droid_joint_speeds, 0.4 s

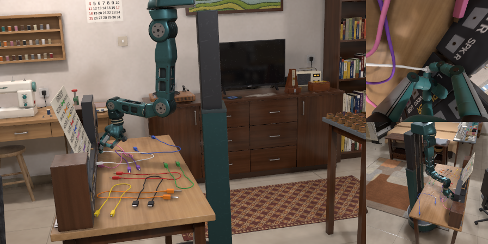R joints 19 -2 102 -3 -102 -34, 444 -100 39, 57 14 -81, 78 20 59, 20, tips 0 29 105, 12 7 149, -10 6 148. Torso joints 767. Base. Camera -51 1838 628, 5 -97 -23, -100 -4 -5

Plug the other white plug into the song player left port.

[-0.01, 0.01, -0.01, 0.00, 0.00, 0.01, 0.78, 0.000, 0.003, 0.005, 0.067, 0.038, 0.022, -0.066, 0.037, 0.026, 0.000, 0.000, 0.000, 0.000]
